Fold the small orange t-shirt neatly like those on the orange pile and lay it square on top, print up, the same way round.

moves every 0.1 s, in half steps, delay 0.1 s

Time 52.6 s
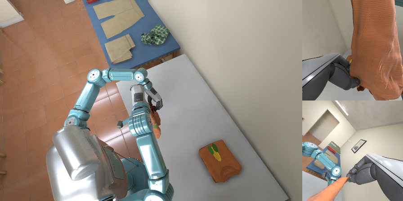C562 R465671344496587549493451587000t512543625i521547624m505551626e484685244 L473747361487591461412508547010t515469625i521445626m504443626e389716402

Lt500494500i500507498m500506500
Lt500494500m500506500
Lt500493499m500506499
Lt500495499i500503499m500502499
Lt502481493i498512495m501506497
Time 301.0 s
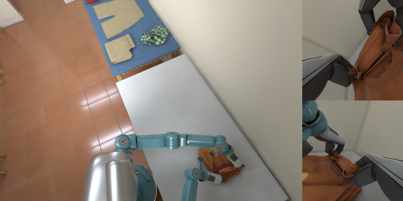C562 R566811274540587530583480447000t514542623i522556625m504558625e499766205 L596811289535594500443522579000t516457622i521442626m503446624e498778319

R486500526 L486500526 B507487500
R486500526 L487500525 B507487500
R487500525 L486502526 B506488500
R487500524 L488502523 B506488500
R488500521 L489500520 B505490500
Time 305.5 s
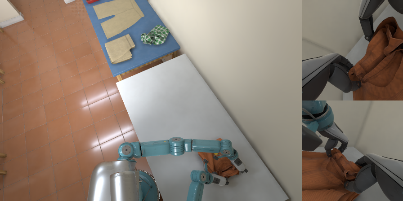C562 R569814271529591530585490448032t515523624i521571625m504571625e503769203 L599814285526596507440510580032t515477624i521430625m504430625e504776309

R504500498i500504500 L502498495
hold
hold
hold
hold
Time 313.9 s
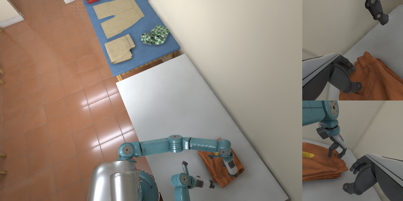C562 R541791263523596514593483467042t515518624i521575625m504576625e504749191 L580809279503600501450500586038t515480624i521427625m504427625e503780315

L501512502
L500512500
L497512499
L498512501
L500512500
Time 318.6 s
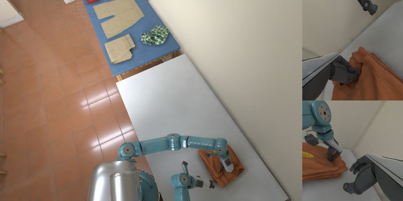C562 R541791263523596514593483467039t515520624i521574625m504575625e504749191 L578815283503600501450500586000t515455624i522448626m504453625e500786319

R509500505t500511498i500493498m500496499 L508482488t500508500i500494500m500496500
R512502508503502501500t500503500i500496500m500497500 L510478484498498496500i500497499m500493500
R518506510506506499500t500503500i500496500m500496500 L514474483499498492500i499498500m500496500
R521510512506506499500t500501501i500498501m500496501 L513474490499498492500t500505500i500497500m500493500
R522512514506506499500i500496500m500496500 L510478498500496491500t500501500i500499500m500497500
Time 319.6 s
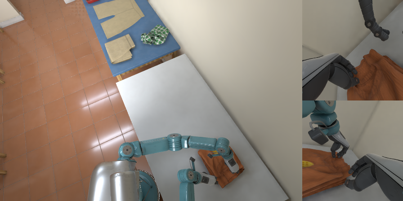C562 R551796269525595521589486457018t516530624i521563625m504564625e504754197 L585805282515599501446507584010t515466624i521441625m504441625e502782318

R524520520506506499500t499504500m500496500 L516492521501496493500
R523522518506506499500t500502500m500499500 L516496521501496493500
R523520518506506499500t501510497i500493498m500497499 L514500520502496495500
R523520516508506499500t500502500i500501500m500499500 L511506519502496495500
R523520516508506499500t500505499i500497499m500498499 L511508519502498495500
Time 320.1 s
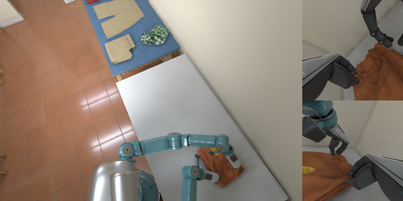C562 R557802274526593524587488451005t516537623i521555624m504559625e503758204 L589804288520598503443509582008t515465624i521441625m504441625e502781319

R520520515506504499500t499496501i500504501m500501500 L510510517502498495500
R517518514504504498500t500498501i500502501 L507510516
R514514511504502498500t500497501m500501501 L506508513501498497500
R510510507504502500500 L504508509
R506506504 L502504505
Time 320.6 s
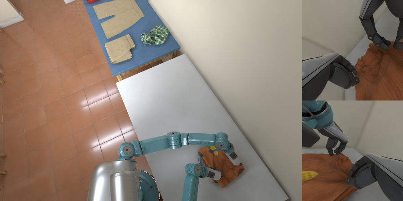C562 R562806278528592528585490448009t515535624i521559626m504559625e501762209 L591806292524597505442510581008t515465624i521441625m504441625e501782320

L501502502
hold
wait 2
R500502500 L500502500
R500506500 L500506500
R500508500 L500510500
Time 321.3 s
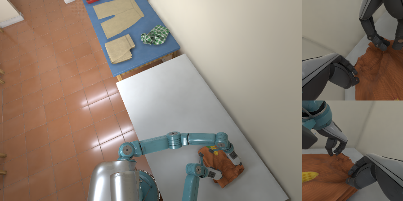C562 R562807278528592528585491447009t515535624i521559626m504559625e501763209 L591807292524597505442510581008t515465624i521441625m504441625e501782321

R500510500 L500510500
R498510501 L500510500
R498512501 L500512500
R500512500 L500512500
R500512500 L500512500
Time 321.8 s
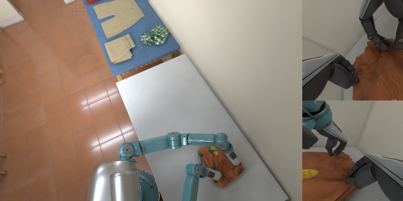C562 R562810278528592528585491447009t515535624i521559626m504559625e501764210 L591810292524597505442510581008t515465624i521441625m504441625e501783321

R500510500 L500512500
R500510500 L500512500
R500512500 L500510500
R499512498 L500512500
R499510498 L500512500
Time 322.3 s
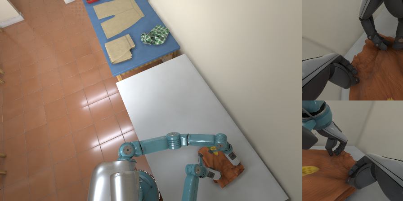C562 R562813278528592528585491447009t515535624i521559626m504559625e501766210 L591813292524597505442510581008t515465624i521441625m504441625e500785321

R502508499 L500510500
R500508500 L500508500
hold
R500502500
Lt500501500
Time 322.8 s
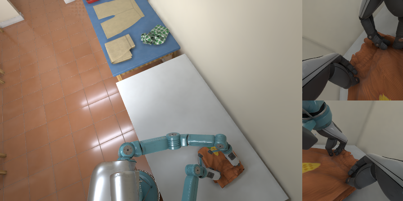C562 R562815278528592528584491447009t515535624i521559626m504559625e501767210 L591815292524597505442510581008t515465624i521441625m504441625e500786320

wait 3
Lt500500501
R502502499 L502500499
R501502497 L501500497
R502500495 L502502495
R504500494 L504502494
R506500493 L506500493
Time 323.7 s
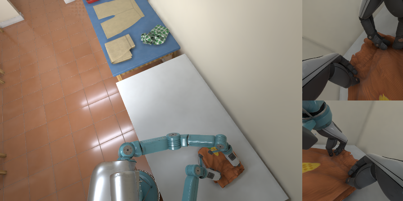C562 R562815277528592528585491447009t515535624i521559626m504559625e501767209 L592815292524597505442510581009t515465625i521442625m504441625e500786320

R505500491 L505500491
R505500491 L504500489t500499499
R505500491 L505500491
R505500491 L505500491
R505500491 L506500493
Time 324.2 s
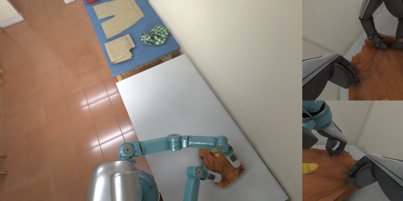C562 R564815275528592528584491447009t515535624i521559626m504559625e502767207 L593815290524597505442510581008t515465624i521442625m504441625e501785318

L504500494
R503500497
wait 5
Li500499500
hold
hold
hold
Rm500500499
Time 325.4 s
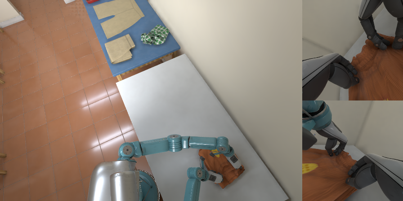C562 R564815274528592528585491447009t515535624i521559626m504559625e502766206 L593815289524597505442510581008t515465624i521441625m504441625e501784317

hold
hold
Rm500501501
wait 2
L501500497
R501502497499500498500 L503500497499500498500
R502502495 L504500494
R503500492501502497500 L504502494
R504500489 L505500491499500498500
R504500489499500498500 L505500491
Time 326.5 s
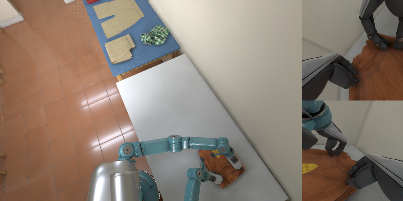C562 R565815273530591528584489447009t515535624i521559626m504559625e502766205 L594815287525597504442511581008t515465624i521441625m504441625e502784316

R505500491499500498500e503510492 L505500491499500498500
R505500491e502516490 L505500491498500496500
R504502489499502498500e502514490 L507502490
R504502489500502496500e502510490 L507502490499502498500
R505502491e502506490 L505500491499502498500
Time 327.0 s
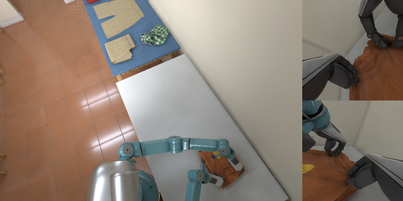C562 R566815270531591528583488446009t515535624i521559626m504559625e503769203 L596815285527596503442513581008t515465624i521441625m504441625e502784314

R505500491499500498500 L505500491499500498500
R503500492499500498500 L503500492499500498500
R503500492 L504500494499500498500
R502502495 L503500497499500498500
R501502497 L503500497
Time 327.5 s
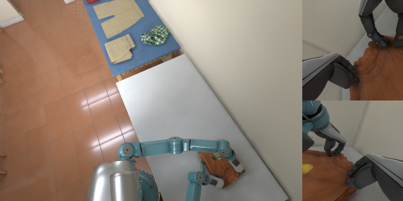C562 R567815268533590528583486446009t515535624i521559626m504559625e504769200 L597815283528596503443515581008t515465624i521441625m504441625e502783313

hold
hold
R502500499t499500500
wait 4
Rt500501500
hold
hold
R499492498 L501494497
R501484497i500501500 L503486497t500501500m500499500
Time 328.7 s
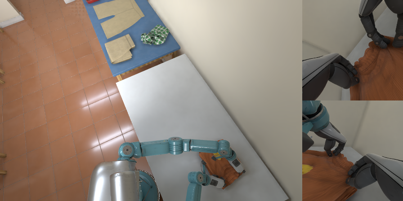C562 R567815268533590527583486446009t515535625i521559626m504559625e504769200 L597815282529596502443515581008t515465624i521441625m504441625e502783312

R503476497t499500500 L502476495
R503470497t500498500i500502500m500502500 L501470497t500503500i500497500m500497500
R497466497t500497500i500502500m500503500 L500466500
R492466497497500499500m500502500 L497466503t500503500i500497500m500497500
R482468495496496500500t500495500i500504500m500504500 L491466509501500502500t500504500i500497500m500496500
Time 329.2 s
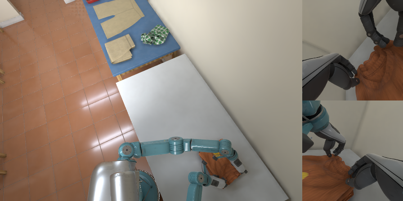C562 R567808267533590527583486446013t515533624i521561626m504561625e504766199 L597808282529596502443515581013t515467624i521439625m504439625e503779312

R472470495495494502500t500498500i500502500m500502500 L485470516502498505500m500497500
R463472495494492505500t500495500i500505500m500505500 L482472519502498505500t500505500i500495500m500496500
R460472494491492504500t500498500i500502500m500502500 L480472520502498505500t500503500i500497500
R459476492491492504500t500494500i500506500m500506500 L479476522503500507500t500505500i500495500m500495500
R458476495491490504500t500498500i500501500m500501500 L478478523503498507500t500503500i500498500m500497500
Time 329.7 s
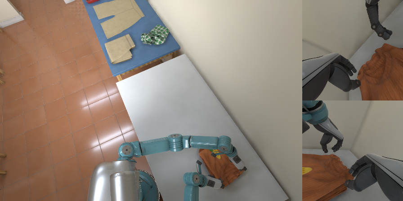C562 R558800265530593524586484452022t515528624i521565626m504566625e505760195 L593800286525597505441511580024t515473624i521434625m504434625e503778316

R460478494491492504500t500494500i500505500m500505500 L478478523503498507500t500505500i500495500m500495500
R463478495491492504500t501498500i500501500m500501500 L479480522503498507500t500503500i500497500m500498500
R463480495491492504500t501495500i500505500m500505500 L479482522503498507500t500504500i500496500m500496500
R463480495490492502500t500499500i500502500m500501500 L478486523503498507500
R464482494492492501500t500496500i500505500m500504500 L478488523503498507500t500503500i500497500m500497500
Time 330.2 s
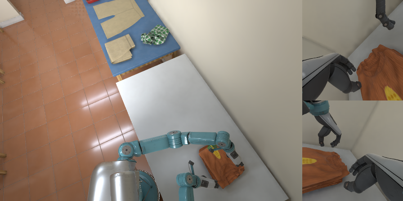C562 R548794263525595518590484460033t515523624i521571626m504571625e505755192 L587795293518598508439504579035t515478624i521428625m504428625e502776320

R469486494492492501500t500498500i500501500m500501500 L479490521503498507500t500503500m500498500
R476490496494494501500t500496500i500503500m500503500 L485492516502498505500i500498500
R484494498496496502500t500498500 L489496509502498504500
R491498500m500502500 L494498505
hold
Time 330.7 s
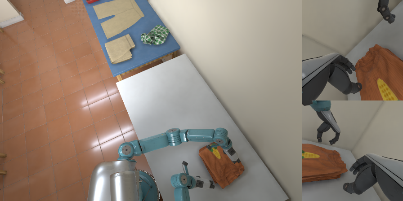C562 R541791262523596514593482466040t515519624i521575626m504574625e505751191 L582793297514598511438500578041t515481624i521425625m504425625e501776324

hold
hold
L495500504
L490500511498502501500t501501500i500499500m500499500
L481502522496504502500
L475504527496506502500i500499500m500498500
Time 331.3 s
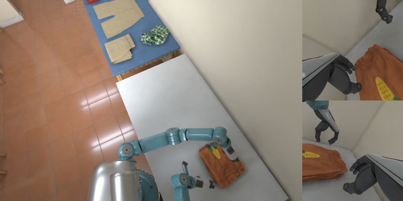C562 R541791262523596514593483466041t515519624i521575626m504575626e505751191 L581793299513599510439500579042t515482624i521425625m504425625e500777326

L472506530495506502500t500501500
L470508531493506503500t500502500i500499500
L468512532494508505500e479516536
L470514531494508505500i500498500m500499500
L471516528494508505500
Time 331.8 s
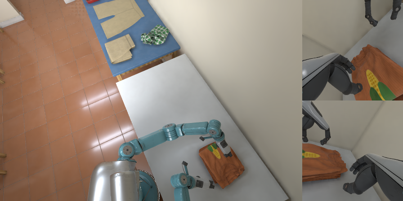C562 R541791262523596514593483466041t515519624i521575626m504575626e505751191 L573795307511599504444503583045t515483624i521423625m504423625e496781334

R500498500 L472516526493506503500
L473522523493506503500
L475526522493508503500
L480528520493508503500
L483528516495506504500
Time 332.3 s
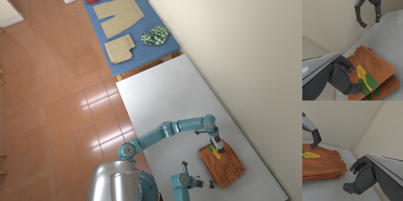C562 R541791262523596514593483466041t515519624i521575626m504575626e505751191 L566801313508600497449507586046t515484624i521422625m504422625e491787340

L487524510495504504500
L492516506
L495508504
hold
L500500500
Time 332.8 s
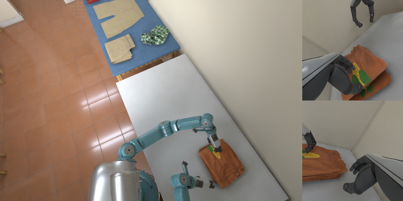C562 R541791262523596514593483466041t515519624i521575626m504575626e505751191 L563805315506600494451509587046t515484624i521422625m504422625e488790342

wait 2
L500502500
L500506500
L500510500
L500510500
L500512500
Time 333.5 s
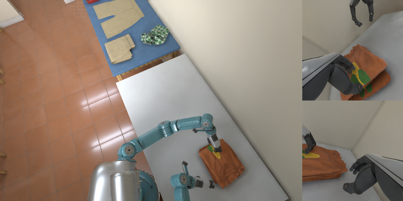C562 R541791262523596514593483466041t515519624i521575626m504575626e505751191 L563806315506600494451508587046t515484624i521422625m504422625e488790342

L500512500
L500512500
L502510499
L500510500
L500512500
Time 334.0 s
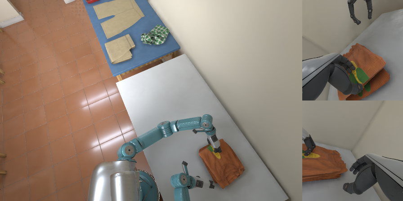C562 R541791262523596514593483466041t515519624i521575626m504575626e505751191 L563809315506600494451508587046t515484624i521422625m504422625e487792342

L500512500
L500512500
L500512500
L500512500
L500512500
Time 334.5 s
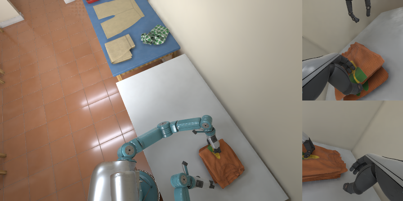C562 R541791262523596514593483466041t515519624i521575626m504575626e505751191 L563813315506600494451508587046t515484624i521422625m504422625e486793342

L500512500
L500512500
L500510500
L500508500m501500500
hold
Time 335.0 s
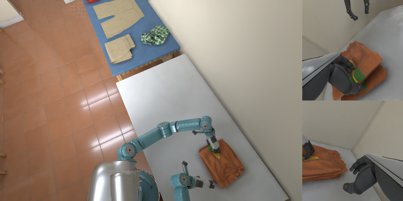C562 R541791262523596514593483466041t515519624i521575626m504575626e505751191 L563815315506600494451508587046t515484624i521422625m504422625e486795342

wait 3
Li499501500
hold
Lt500498500i500503500m500502500
L501500497t500494500i500503500
L502500495t500498500i500502500
L504500494t500496500i500503500m500501500
L504502494t501487498i500510499m500505499
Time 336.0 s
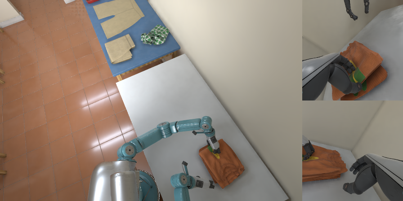C562 R541791262523596514593483466041t515519624i521575626m504575626e505751191 L563816314506600494451508587041t515480624i521425625m505424625e486795342

Lt500497500i500504500m500505500
L503502497t500498500i500504500
L504502494t499501501m500504501
L504500494t500494499i500505499m500502500
L502500495t502478494i500515496m500507498
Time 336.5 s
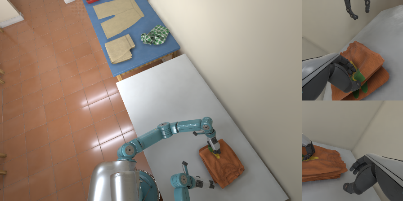C562 R541791262523596514593483466041t515519624i521575626m504575626e505751191 L564816313506600494451508587029t515475624i521431625m505430625e487795341

L503502497t504466486i499523492m500511496
L505502496t503469486i499521492m500511496
L504500494t503477489i499518493m500509497
L502500495
L502500495t503477489i500520492m500507498
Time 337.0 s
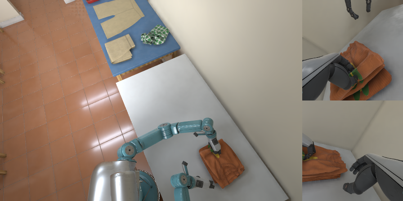C562 R541791262523596514593483466041t515519624i521575626m504575626e505751191 L565816312506600494451508587003t516458620i520440623m504439622e487795340

L504502494t504476488i500522491m500508498
L504502494t503475487m500509497
L502500495t503475487i497523490m500510496
L503500497t503474487i496523490
hold
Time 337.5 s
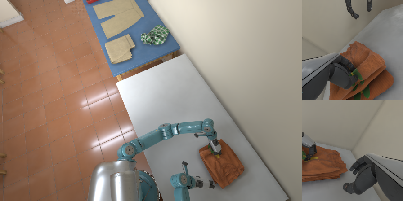C562 R541791262523596514593483466041t515519624i521575626m504575626e505751191 L566816310506600494451508587002t517458621i523441625m504441623e488795339

Lt504473486i498524489m501509496
Lt504472486m501510496
hold
Li497525489
Lt503472485m500511496
Li497526488
Lt504471484m501511495
Lt504470484i498526488m501511495
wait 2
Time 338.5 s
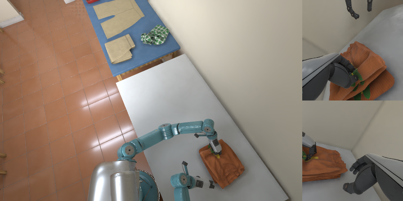C562 R541791262523596514593483466041t515519624i521575626m504575626e505751191 L566816310506600494451508587002t516458622i521441626m504442624e488795339

L500498500i498527487m501512494
L498496501
L497494503
L498492505t504469483
L497490508
L497492508
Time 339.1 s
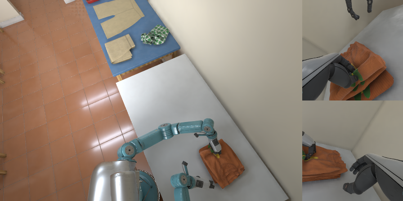C562 R541791262523596514593483466041t515519624i521575626m504575626e505751191 L566815311506600494451508587002t516459622i521441626m504443624e488794340

L495494509
L495494509
L493496510497500499500
L494498511
L494498511
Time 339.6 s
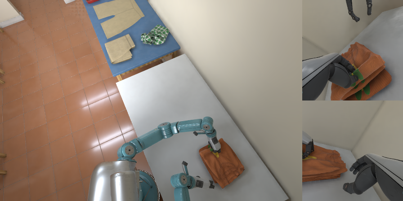C562 R541791262523596514593483466041t515519624i521575626m504575626e505751191 L564813313506600493451509587002t516459622i521441626m504443624e487794341

L496498511
L496498511497500499500
L494498511
L494498511497500499500
L494498511497500497500
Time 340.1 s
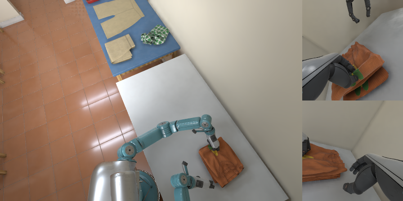C562 R541791262523596514593483466041t515519624i521575626m504575626e505751191 L563813316507599491451511587002t516459622i521441626m504443624e486794343

L494500511497500497500
L493500510497502499500
L494498511497502499500
L494500511495500498500
L494500511
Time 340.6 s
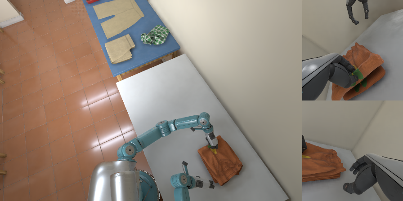C562 R541791262523596514593483466041t515519624i521575626m504575626e505751191 L562812319509599488452514587002t516459622i521441626m504443624e484795345

L495500509497500499500
L497498508497500499500
L498500505
hold
hold
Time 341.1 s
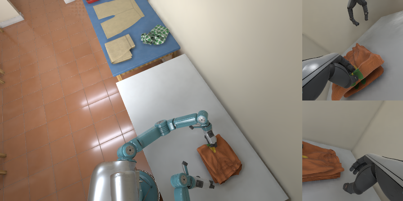C562 R541791262523596514593483466041t515519624i521575626m504575626e505751191 L561812321510598485452518586002t516459622i521441626m504443624e482796346

hold
L500502500
L499502503
L499504503
L497506503
L497508503
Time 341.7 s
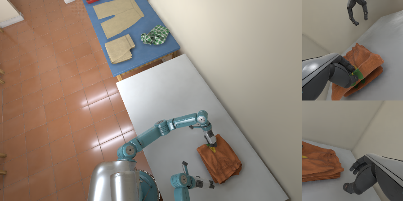C562 R541791262523596514593483466041t515519624i521575626m504575626e505751191 L560813321510598485452517586002t516459622i521441626m504443624e482796346

L498506505
L498504505
hold
hold
L500500500
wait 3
L496500506t503472486i498524489m501510495
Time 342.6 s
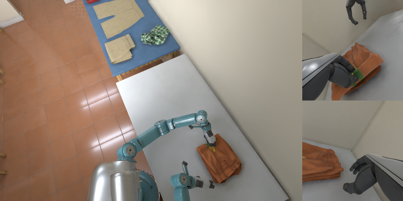C562 R541791262523596514593483466041t515519624i521575626m504575626e505751191 L560814322510598485452517586002t516459622i521441626m504443624e481796347

L494500511t501485494i499515494m500505498
L492500512t499507501i499498499m500495500
L494498511t499508502m499498501
L495494509t499514502i499492500m500492501
L496490506t499509501i500496500m500497500
